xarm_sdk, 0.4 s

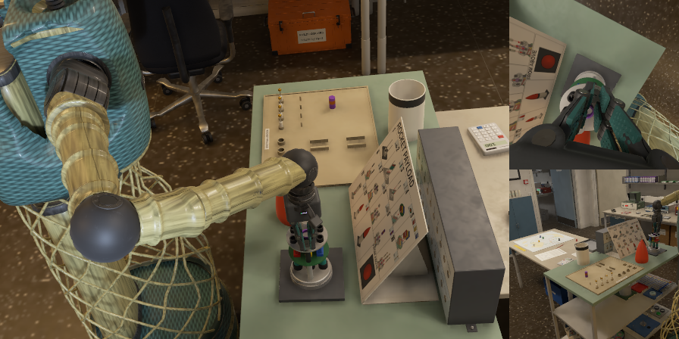R 539 -473 196, 0 0 -100, -100 6 0, 12. Base. Camera 418 -1479 1349, 2 74 -67, 98 -14 -13
arm.set_servo_cartesian([539.0, -473.4, 196.4, 179.9, -0.2, -93.6])
arm.set_gripper_position(92)
base.move(0.0, 0.0, 0.0)

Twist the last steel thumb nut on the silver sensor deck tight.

arm.set_servo_cartesian([538.1, -474.7, 189.0, 179.9, -0.2, -117.1])
base.move(0.0, 0.2, 0.0)
